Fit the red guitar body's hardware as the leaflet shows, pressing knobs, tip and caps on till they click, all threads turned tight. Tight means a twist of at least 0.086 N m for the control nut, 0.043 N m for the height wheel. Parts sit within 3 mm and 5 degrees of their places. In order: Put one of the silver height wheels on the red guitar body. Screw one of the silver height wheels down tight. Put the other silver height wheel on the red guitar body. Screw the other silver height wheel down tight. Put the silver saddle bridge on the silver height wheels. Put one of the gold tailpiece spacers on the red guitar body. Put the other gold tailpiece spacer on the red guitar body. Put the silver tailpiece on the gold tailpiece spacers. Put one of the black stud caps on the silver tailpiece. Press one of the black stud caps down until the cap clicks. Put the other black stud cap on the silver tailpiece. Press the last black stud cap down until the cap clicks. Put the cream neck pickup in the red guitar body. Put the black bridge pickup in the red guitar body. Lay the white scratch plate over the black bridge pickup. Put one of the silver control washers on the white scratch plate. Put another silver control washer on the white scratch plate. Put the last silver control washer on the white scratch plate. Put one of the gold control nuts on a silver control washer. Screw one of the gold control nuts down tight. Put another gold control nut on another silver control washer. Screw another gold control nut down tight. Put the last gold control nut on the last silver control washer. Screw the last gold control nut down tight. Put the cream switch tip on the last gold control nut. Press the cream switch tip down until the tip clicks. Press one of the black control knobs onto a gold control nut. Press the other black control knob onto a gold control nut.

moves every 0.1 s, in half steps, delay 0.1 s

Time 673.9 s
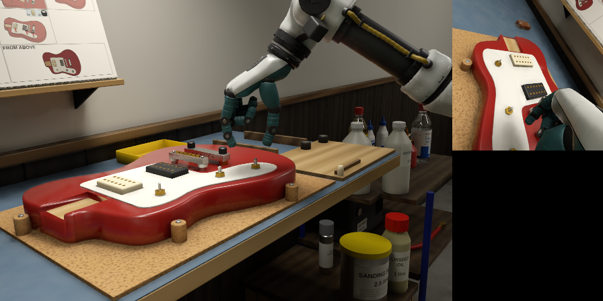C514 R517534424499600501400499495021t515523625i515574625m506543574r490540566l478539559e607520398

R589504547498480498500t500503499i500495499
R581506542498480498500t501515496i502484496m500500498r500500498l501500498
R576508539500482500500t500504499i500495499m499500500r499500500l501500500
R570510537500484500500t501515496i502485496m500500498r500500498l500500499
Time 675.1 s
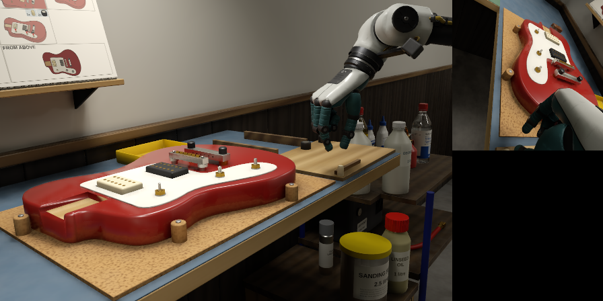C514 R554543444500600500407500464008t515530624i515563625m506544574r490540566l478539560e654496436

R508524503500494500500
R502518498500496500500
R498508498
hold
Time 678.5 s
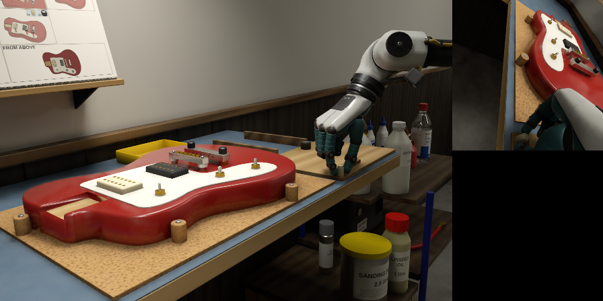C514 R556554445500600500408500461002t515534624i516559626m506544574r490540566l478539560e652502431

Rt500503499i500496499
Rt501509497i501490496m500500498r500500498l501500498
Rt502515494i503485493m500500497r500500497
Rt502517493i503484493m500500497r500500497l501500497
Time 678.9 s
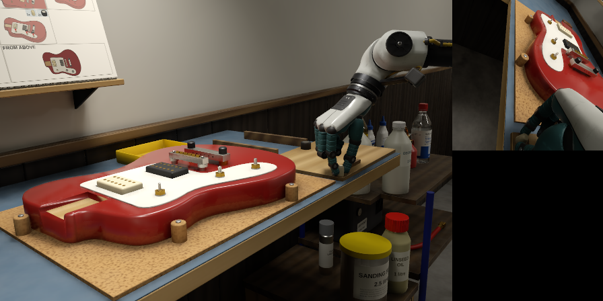C514 R556554445500600500408500461000t515535624i516557625m506544573r490540565l479539559e652502431

Rt502517494i503484494m500500497r500500497
Rm500500497r500500497l501500498
Rm500500497r500500497l500500498
Rm500500497r500500497l500500498
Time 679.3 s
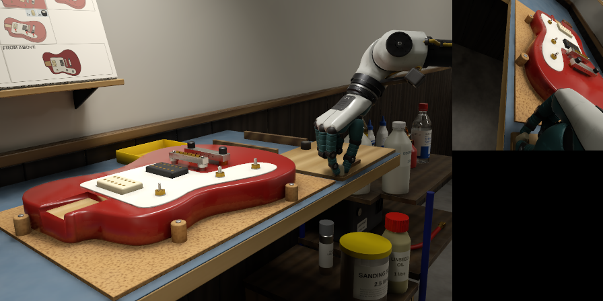C514 R556554445500600500408500461000t515537624i517557625m506544569r490540562l479540556e652502431

hold
R500496498t502515495i502483493m500500497r500501497l500501498
R500488498
R498478498m500500497l500501498
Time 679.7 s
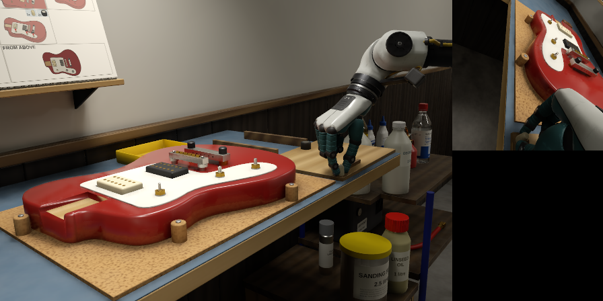C514 R556554445500600500408500461000t515536624i516557625m506544566r490540558l479540553e652502431

R498462498500498500500
R499448496t502516494m500501498r500501499l500501499
R497446496500498500500
R493452493500498500500
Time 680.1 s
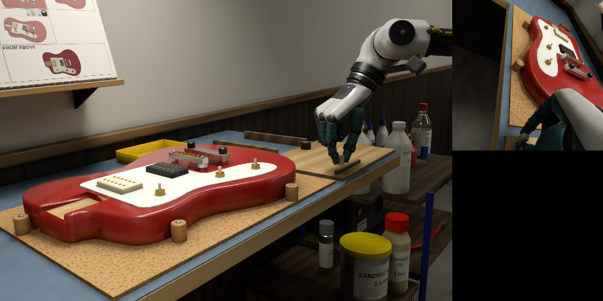C514 R555546445500600500408500460000t515536624i516557625m507545563r490541557l478541552e654495436

R485454488500496500500r499501499l500500499
R480458485
R474462483500496500500
R470466478
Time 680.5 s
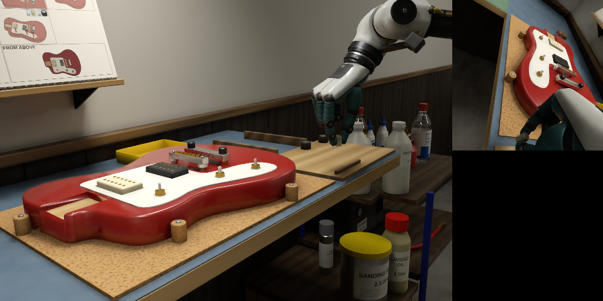C514 R553538443499600500409500458000t515536624i516557625m507545563r490542556l478542551e650495437

R465468476500496500500
R459472471
R452476468500496498500
R448478465500496498500
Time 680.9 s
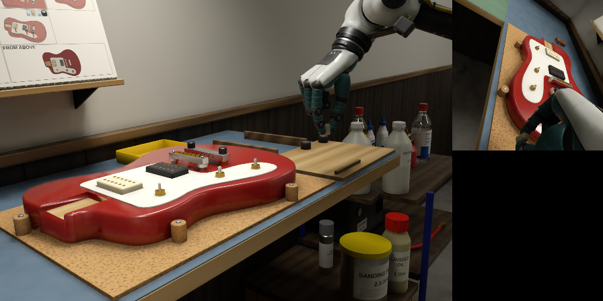C514 R546533439499600500410499456000t515536624i516557625m507545563r490542556l478542551e642501433

R444482461500494500500
R441484458500494500500
R435488456500494500500
R427490451502494500500
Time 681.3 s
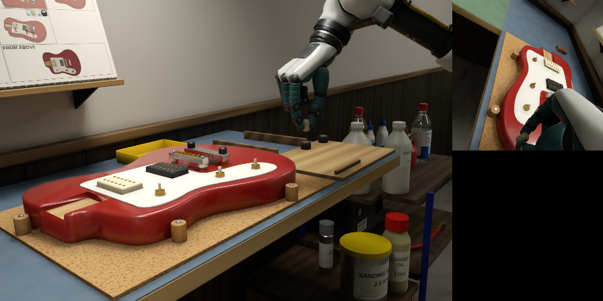C514 R533529431500600500412500452000t515536624i516557625m507545563r490542556l478542551e619513418

R420492446502494500500
R415494441500492500500
R409496436500492500500
R407496434502492500500
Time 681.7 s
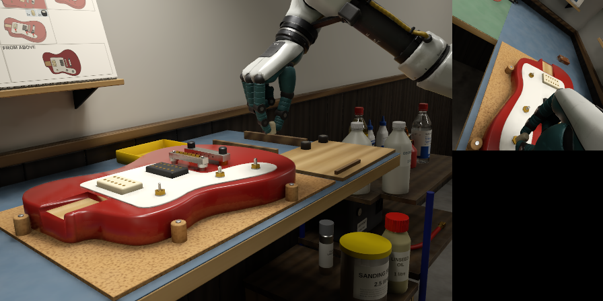C514 R516528420500600499415500448000t515536624i516557625m507545563r490542556l478542551e596513402

R405498434502492500500
R405498434502492502500
R409502436502492502500
R415504441502492502500
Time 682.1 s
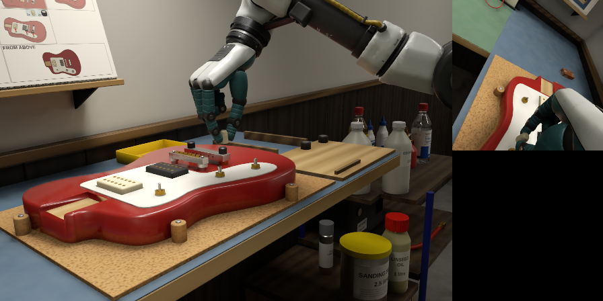C514 R496529407501600500418500443000t515536624i516557625m507545563r490542556l478542551e579504389

R428508449500494502500
R439510458500496502500
R455514470502498502500
R468514478502498502500
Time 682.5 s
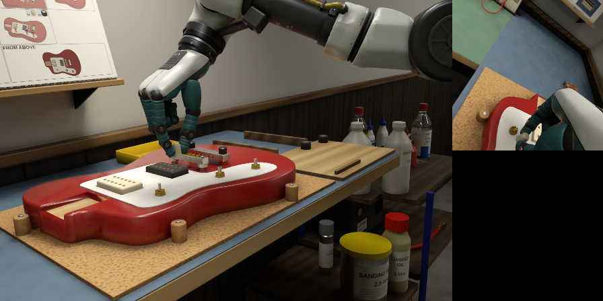C514 R481531398501600500421500439000t515536624i516557625m507545563r490542556l478542551e569494384

R484516486500498502500
R493514493
hold
R500500498
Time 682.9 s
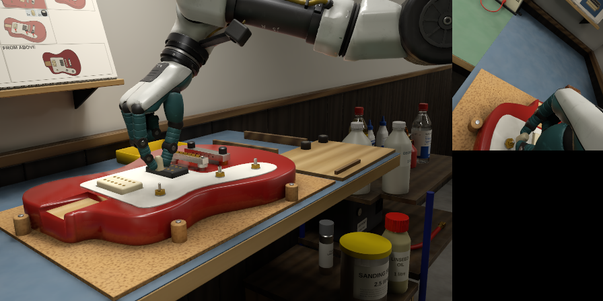C514 R477535395500600500422500438000t515536624i516557625m507545563r490542556l478542551e568492383

hold
hold
hold
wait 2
R504496497
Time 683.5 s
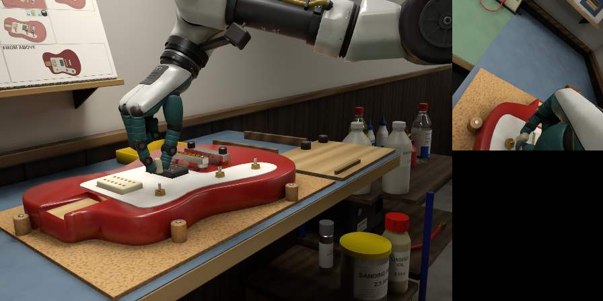C514 R477535395500600500421500438000t515536624i516557625m507545563r490542556l478542551e568492383

hold
hold
hold
Rt503516495r500501500
R502498498500500502500
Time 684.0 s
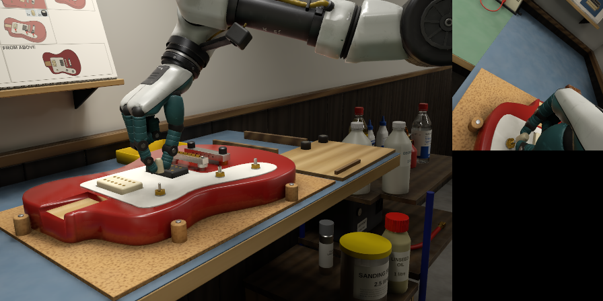C514 R478535395500600500421500438000t515536624i516557625m507545563r490542556l478542551e568492383

R502502498498500504500
R502504498497500506500
R502504498497500506500
R502506498
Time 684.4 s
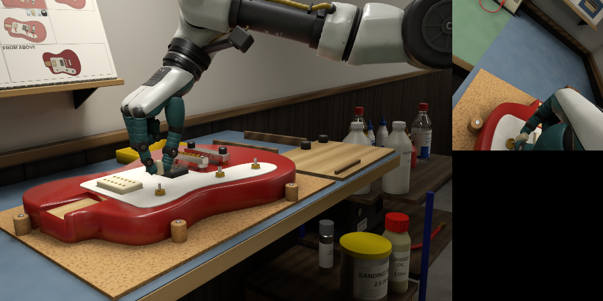C514 R477536395497600498422497438000t516536624i516557625m507545563r490543556l478541551e569494384

R500506498
R500506498
R502506498
R502506496
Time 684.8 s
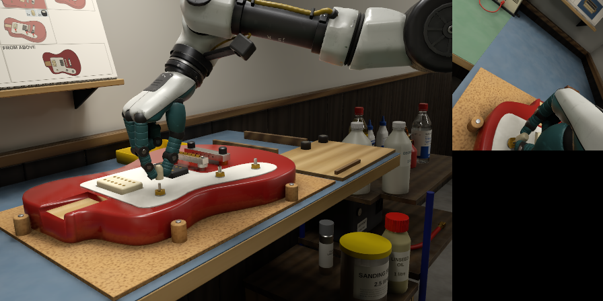C514 R477538396496600498422496438000t516536624i516557625m507545563r490543556l478541551e569494384

R502506496
R502506498
R502506498
R502508498
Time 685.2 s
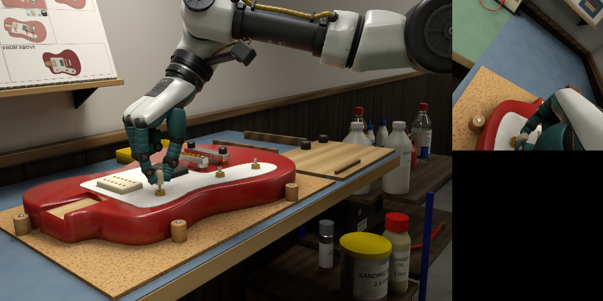C514 R477540395496600498422495438000t516536624i516557625m507545563r490543556l478541551e570495384

R502494498
hold
hold
hold
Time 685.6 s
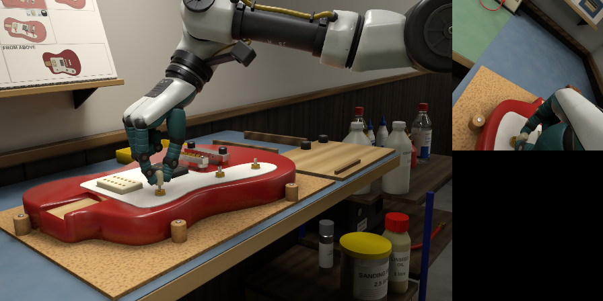C514 R477540396496600498422496438000t516536624i516557625m507545563r490543556l478541551e570494384

hold
hold
R502498498t502523490i505476489
R502502498t502526488i505474487
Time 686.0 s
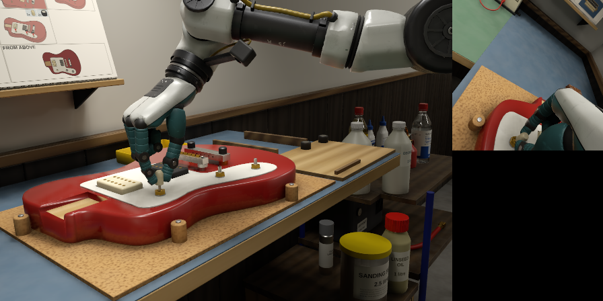C514 R477540395496600498422496438000t516536624i516557625m507545563r490543556l478541551e570495384

R502504498i505473487
R502506498
hold
R502504498t504525489i505472486
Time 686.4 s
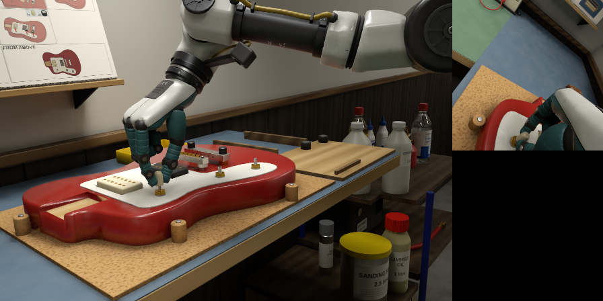C514 R477540396496600498422495438000t514538623i517557626m507545563r490543556l478541551e569494384

hold
hold
hold
R502496498
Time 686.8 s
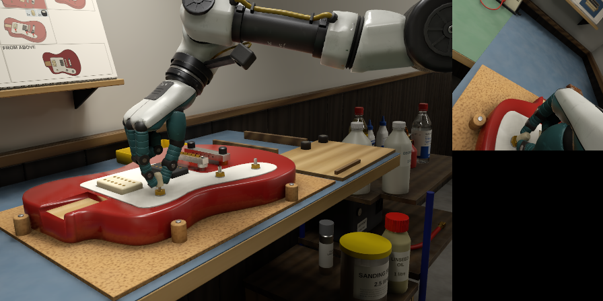C514 R477541396496600498422496438000t514538623i516557625m507545563r490543556l478541551e569494384

hold
hold
hold
Rt504521491i504476489
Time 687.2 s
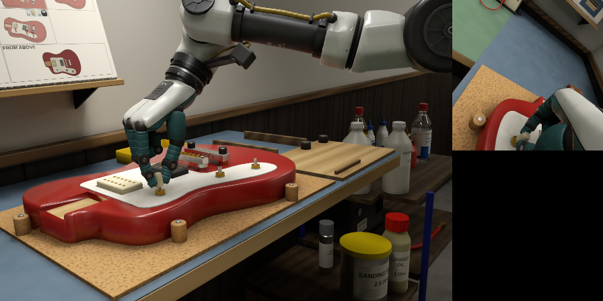C514 R477540396496600498422496438000t515538623i516557625m507545563r490543556l478541551e570494384

Rt502509497i502489496
Rt500499500i499501500
Rt500497500i499503500
Rt500497500i499503500
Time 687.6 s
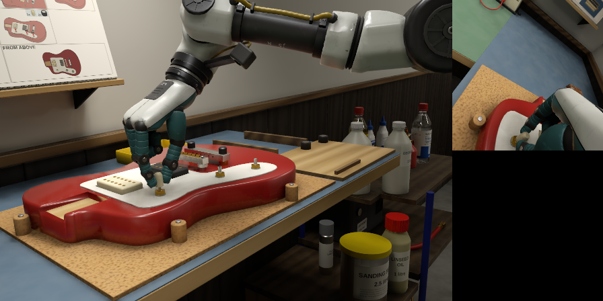C514 R477540396496600498422496438002t514536624i516560626m507545563r490543556l478541551e570494384

hold
hold
R500492496t500499500m500500501
R500488496502500498500t500499500m500501504r500498503l500499501
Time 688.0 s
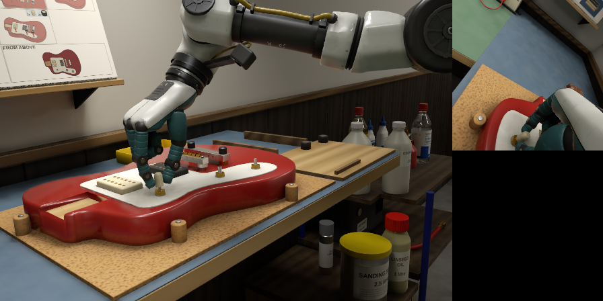C514 R477540396496600498422496438004t515534624i516561626m507545563r490543556l478541551e570494384

R500478496502500496500t500498501m500500505r500498506l501498505
R501470494502500496500m500499508r500499504l501499504
R500470496502500496500r500500503l501499506
R502476496502500496500m500500502r500500502
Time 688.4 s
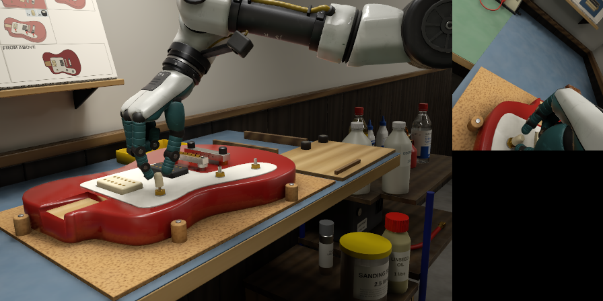C514 R477536395499600500421499438006t514532624i516562626m507544571r490541561l479540556e568493383

R502484496m500500502l500499504
Rr500500502l500500502
Rr500500502
Rm499500502r500500502
Rr500500502
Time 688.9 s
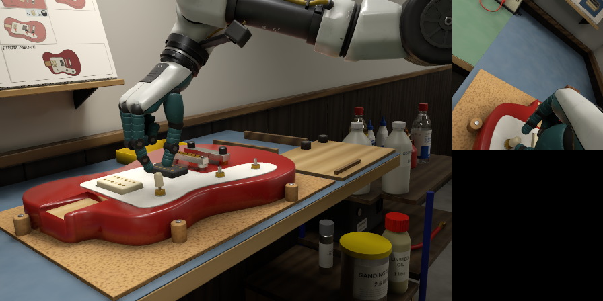C514 R477534395500600500421500438006t514532625i515562626m506544574r490541565l478539559e568492383

Rt501506500i501494500r500499502
hold
Rt501506500i501493500
Rt500505500i501493500
R500498498t500505500
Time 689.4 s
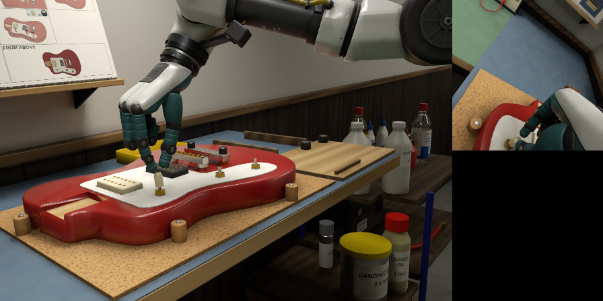C514 R477534395500600500421500438000t515538625i516555626m506544574r490540566l478539559e568492383

R500502498t500501499i500496499
R502506498t500507498i500492498m500500499r500500499l501500499
R502510498t500506498i500494498m501500497r500500497l501500498
R502510496i501495498l501500497
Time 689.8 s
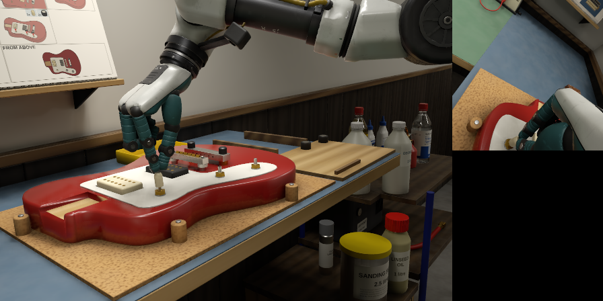C514 R477535395500600500421500438000t515539625i517551626m506544574r490540566l479539559e568492383

R502510496t501506498i501494498m500500497r500500497
R502514496t501508497i502492497m500500497l500501498
R504516499m500500497r500501498
R504520499i501492497m500500497r500501498l500501498
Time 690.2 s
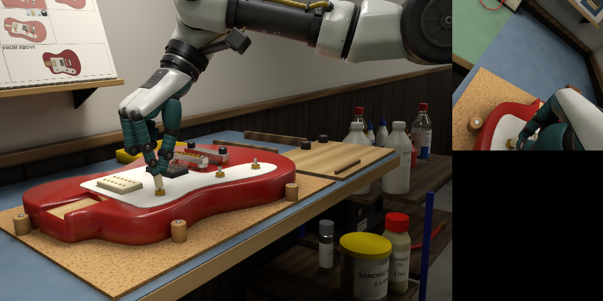C514 R477537395499600500421499438000t515540624i517550625m506544570r490540562l479540556e568492383

R504524499r500501498
R506526499
Rr500501499
hold
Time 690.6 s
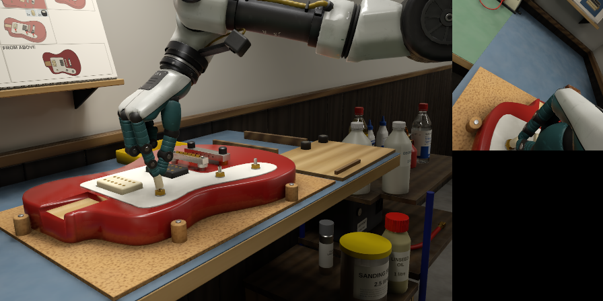C514 R477537395498600500421499438000t515539624i517549625m506544567r490541560l479541554e568492383

R504520499
hold
hold
R506514499
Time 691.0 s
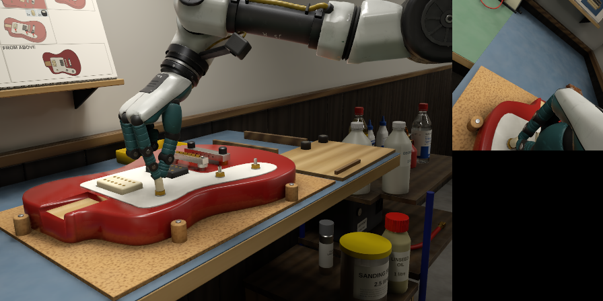C514 R477538395498600500421499438000t515539624i517549625m506544567r490541560l479541554e568492383

R504508499
R504496499
R504482499
R504476499t501510498
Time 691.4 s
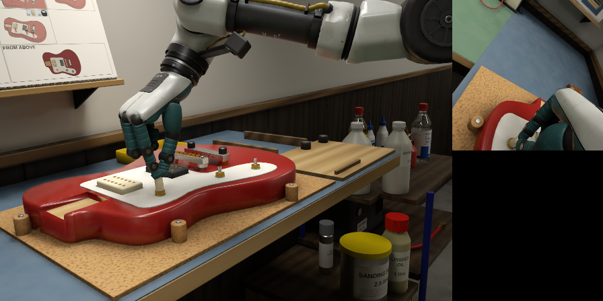C514 R477538395499600500421500438000t515539624i517549625m506544567r490541560l479541554e568492383

R502476496t501511497i501492497m500500499r500500499l500500499
R503484494t501511496i502490496m500500498r500501498
Rt501512496i502489496m500500497l500501498
Ri502488496r499501498
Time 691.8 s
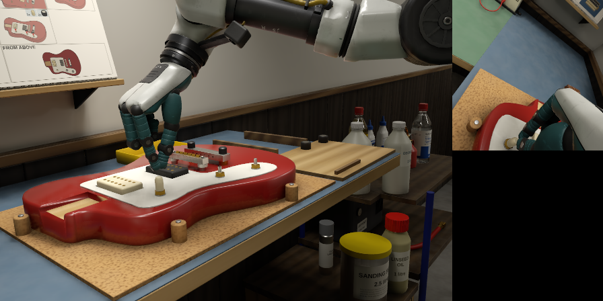C514 R477534395500600500421500438000t515541624i517550625m506544566r490542559l478541553e568492383

Rm500501498r499501498l500501498
Rt502510497i502490497m500501498r500501498
Rt501504499i501500500
Rt500496501i500508502m500498505
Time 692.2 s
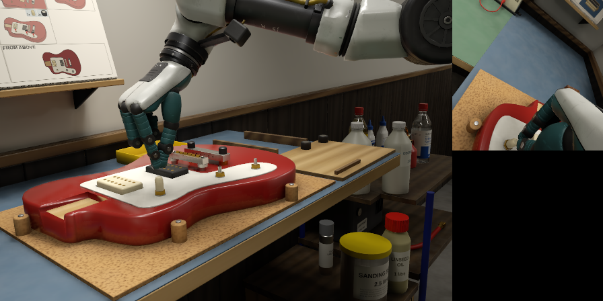C514 R477534395500600500421500438000t514540625i518550625m506545563r490543556l478542551e568492383

Rt500479503i500528504m499499527r500499501l500500501
Rt499467502i501543501m499520552r500498503l501498502
Rt501462499i506545496m500557553r500498507l501499503
Rt501468496i506528495r500499504l500499504
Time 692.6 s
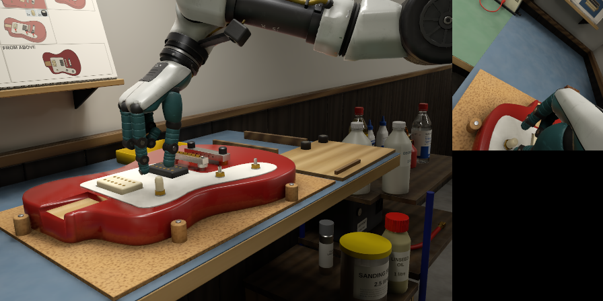C514 R477534395500600500421500438038t514516628i518586629m505552606r490541558l478541553e568492383

Rt501478496i505514497l500499503
Ri502504499m501516500r500500502
Rm500510500l500500502
R502496498t500501500i500497501m500497500r500499504l501500504
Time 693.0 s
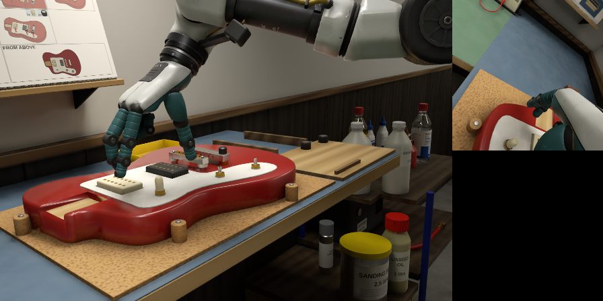C514 R477534395500600500421500438096t515488623i524606624m506602625r490541563l478539556e568492383

R506496503t500511501i500487501m500488500
R511496509500504500500t500516501
R519496523500508500500t500514501i500490500m500488500
R530496538500512500500t500512500i500491499m500488500
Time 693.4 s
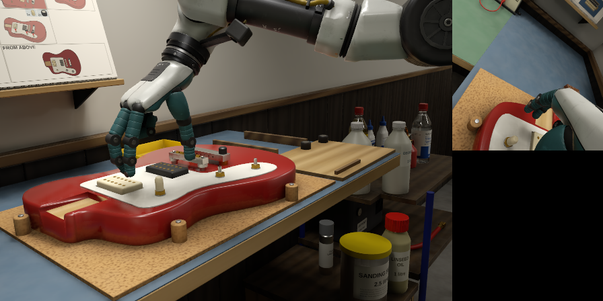C514 R478534397500600500420500440076t515501624i524592626m506592625r490540566l479539560e569494384

R542498555500518500500t500513500i500490500m500488500
R552498571500524498500t500512500i500490500m500488500
R560498582500528498500t500511500i500488500m500489500
R564496588500528500500t500508500i500489500m500495500
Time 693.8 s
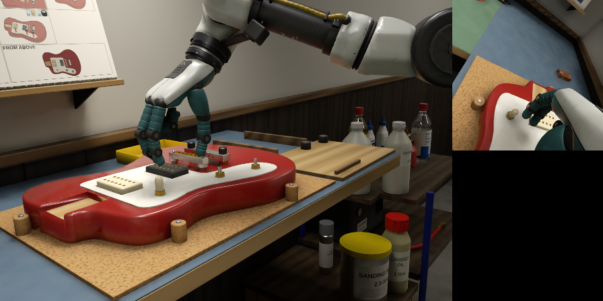C514 R487534410500600500413500451048t515516625i524581626m506577626r490540566l479539560e578502391

R567496591500528500500t500502500i500494500m500496500
R565496591500528500500t500502500i500497500
R566496589500530500500t500503499i500497499m500497499r500500499l500500499
R565496591502530500500t500502500i500499500m500500499r500501500l500499500
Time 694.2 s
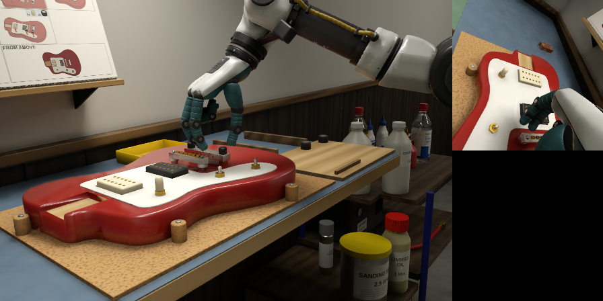C514 R501534428500600500405500470036t515521625i524572626m506571625r490540566l479539560e591509402

R565496591500530500500m500501500
R565498591500530498500
R565498591500528500500
R565496591500528500500
